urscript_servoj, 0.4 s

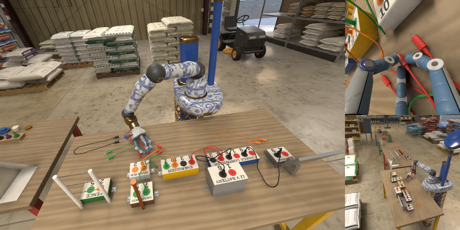R joints 51 70 -31 91 87 81 23, 378 -376 16, 70 36 -62, -56 -28 -78, 15, tips 0 -15 146, 14 6 146, -15 5 146. Torso joints 580. Base. Camera 1004 -273 714, -80 8 -60, 14 99 -6
servoj([0.8834, 1.2260, -0.5374, 1.5903, 1.5210, 1.4084, 0.3952])
rq_move(228)
set_thumb([0.000, -0.015, 0.146])
set_index([0.014, 0.006, 0.146])
set_middle([-0.015, 0.005, 0.146])
set_torso([0.580])
set_base([0.000, 0.000, 0.0000])

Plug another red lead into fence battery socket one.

servoj([0.8857, 1.2342, -0.5329, 1.5832, 1.5244, 1.4064, 0.3930])
rq_move(255)
set_thumb([0.000, -0.007, 0.143])
set_index([0.003, 0.001, 0.141])
set_middle([-0.002, 0.001, 0.141])
set_base([0.000, 0.000, -0.0001])
